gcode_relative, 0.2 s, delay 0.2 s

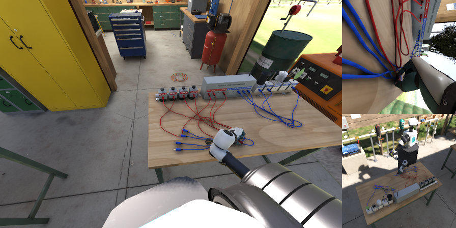R 226 -525 13, -45 -56 -70, 78 -63 0, 0, tips 15 36 124, 16 59 126, 6 44 72, -10 41 65, -21 39 58. Base. Head -22 48. Camera 68 -34 635, 61 -25 -75, -37 -93 0

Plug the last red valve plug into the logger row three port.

G91 G1 X-0.6 Y-0.2 Z1.0 A0.0 B0.0 C0.0 S0.0
M100 (middle) 0.0 0.0 -1.0
M100 (little) 0.4 0.0 -1.6
